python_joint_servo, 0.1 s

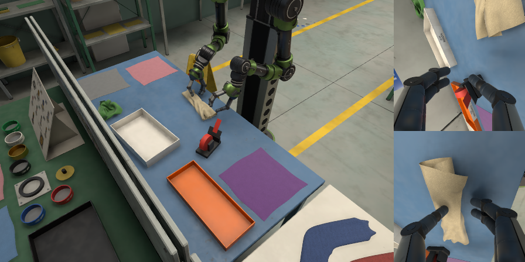R joints -35 -26 130 -25 -56 -132, 370 -56 35, 21 23 -95, -98 9 -20, 41, tips 0 -29 146, 12 29 147, -12 29 146. L joints -5 -21 141 -10 -102 -23, 438 193 130, 80 -17 -58, -47 43 -77, 34, tips 0 26 146, 12 -25 147, -12 -25 146. Torso joints 598. Base. Camera 1062 915 944, -40 -57 -72, -80 60 -3
right.servo_j([-0.602, -0.457, 2.274, -0.429, -0.985, -2.301])
right.gripper.move(0.041)
right.move_thumb(0.000, -0.029, 0.146)
right.move_index(0.012, 0.029, 0.147)
right.move_middle(-0.012, 0.029, 0.146)
left.servo_j([-0.094, -0.373, 2.465, -0.179, -1.787, -0.407])
left.gripper.move(0.034)
left.move_thumb(0.000, 0.026, 0.146)
left.move_index(0.012, -0.025, 0.147)
left.move_middle(-0.012, -0.025, 0.146)
torso.move(0.598)
base.move(0.000, 0.000, 0.000)

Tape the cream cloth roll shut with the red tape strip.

right.move_index(0.012, 0.028, 0.147)
left.servo_j([-0.034, -0.375, 2.478, -0.126, -1.829, -0.246])
left.gripper.move(0.035)
left.move_thumb(0.000, 0.027, 0.146)
left.move_index(0.012, -0.026, 0.147)
